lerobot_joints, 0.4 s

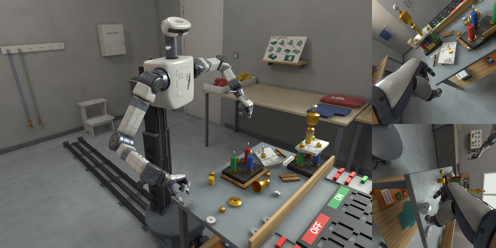R joints -16 34 27 92 86 -87 -135, 384 -424 59, 56 11 -82, -20 98 0, 35, tips 15 12 124, 15 81 125, 6 43 74, -10 40 66, -21 39 60. L joints 46 89 -71 136 42 -46 51, 400 300 202, 0 0 -100, -97 26 0, 25, tips 15 -19 124, 15 -75 125, 6 -43 74, -10 -40 66, -22 -40 59. Torso joints 807. Base. Camera 870 -1145 775, -50 78 -38, 85 53 -3
{"right_j1.pos": -15.6, "right_j2.pos": 33.7, "right_j3.pos": 26.7, "right_j4.pos": 92.1, "right_j5.pos": 85.7, "right_j6.pos": -87.3, "right_j7.pos": -134.7, "right_grip.pos": 36, "right_thumb_x.pos": 15.3, "right_thumb_y.pos": 12.1, "right_thumb_z.pos": 124.1, "right_index_x.pos": 15.0, "right_index_y.pos": 80.9, "right_index_z.pos": 125.5, "right_middle_x.pos": 6.0, "right_middle_y.pos": 43.2, "right_middle_z.pos": 74.3, "right_ring_x.pos": -9.8, "right_ring_y.pos": 40.2, "right_ring_z.pos": 66.3, "right_little_x.pos": -21.3, "right_little_y.pos": 39.1, "right_little_z.pos": 59.8, "left_j1.pos": 45.9, "left_j2.pos": 88.8, "left_j3.pos": -71.1, "left_j4.pos": 136.4, "left_j5.pos": 41.6, "left_j6.pos": -45.9, "left_j7.pos": 50.7, "left_grip.pos": 26, "left_thumb_x.pos": 15.0, "left_thumb_y.pos": -19.4, "left_thumb_z.pos": 124.4, "left_index_x.pos": 14.7, "left_index_y.pos": -74.8, "left_index_z.pos": 125.3, "left_middle_x.pos": 5.8, "left_middle_y.pos": -43.2, "left_middle_z.pos": 74.5, "left_ring_x.pos": -9.9, "left_ring_y.pos": -40.3, "left_ring_z.pos": 66.1, "left_little_x.pos": -21.8, "left_little_y.pos": -39.5, "left_little_z.pos": 59.3, "t1.pos": 807.0, "forward.pos": 0.0, "left.pos": 0.0, "turn_left.pos": 0.0}

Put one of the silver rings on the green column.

{"right_j1.pos": -15.6, "right_j2.pos": 33.6, "right_j3.pos": 26.6, "right_j4.pos": 91.8, "right_j5.pos": 85.5, "right_j6.pos": -87.1, "right_j7.pos": -134.9, "right_grip.pos": 36, "right_thumb_x.pos": 15.4, "right_thumb_y.pos": 12.7, "right_thumb_z.pos": 123.8, "right_index_x.pos": 15.0, "right_index_y.pos": 81.1, "right_index_z.pos": 125.5, "right_middle_x.pos": 6.0, "right_middle_y.pos": 43.3, "right_middle_z.pos": 73.7, "right_ring_x.pos": -10.1, "right_ring_y.pos": 40.3, "right_ring_z.pos": 66.8, "right_little_x.pos": -21.4, "right_little_y.pos": 39.2, "right_little_z.pos": 59.3, "left_j1.pos": 46.0, "left_j2.pos": 88.7, "left_j3.pos": -71.1, "left_j4.pos": 136.4, "left_j5.pos": 41.8, "left_j6.pos": -46.0, "left_j7.pos": 50.5, "left_grip.pos": 26, "left_thumb_x.pos": 14.9, "left_thumb_y.pos": -19.5, "left_thumb_z.pos": 124.4, "left_index_x.pos": 14.5, "left_index_y.pos": -74.6, "left_index_z.pos": 125.2, "left_middle_x.pos": 5.7, "left_middle_y.pos": -43.3, "left_middle_z.pos": 74.7, "left_ring_x.pos": -9.9, "left_ring_y.pos": -40.3, "left_ring_z.pos": 66.2, "left_little_x.pos": -21.6, "left_little_y.pos": -39.5, "left_little_z.pos": 59.4, "t1.pos": 806.9, "forward.pos": -0.1, "left.pos": -0.1, "turn_left.pos": 0.0}
